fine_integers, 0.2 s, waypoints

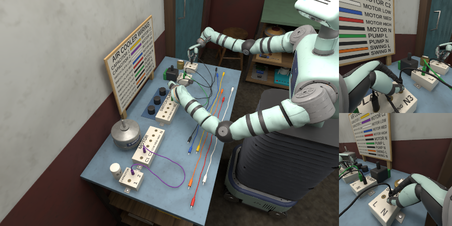R 651 -294 823, -19 69 -69, 96 28 2, 1, tips 14 30 105, 14 49 107, 6 38 53. L 651 -4 824, -10 -72 -68, -95 27 -14, 1, tips 14 -29 105, 13 -48 106, 6 -38 53. Base. Camera 355 848 1581, 26 -63 -74, -93 -36 -2
65136,-29444,82282,-14546,-19491,-6363,74,1395,2984,10500,1354,4863,10669,558,3773,5304,65133,-393,82436,14323,-20077,7736,100,1392,-2902,10494,1329,-4760,10613,566,-3764,5316,0,0,0

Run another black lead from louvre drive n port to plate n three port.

65183,-29494,81967,-14555,-19469,-6335,0,1475,4472,9992,1603,3200,10073,554,3774,5293,65165,-494,81950,14330,-20083,7706,0,1392,-4333,10038,1613,-3238,10012,561,-3763,5364,1,1,0
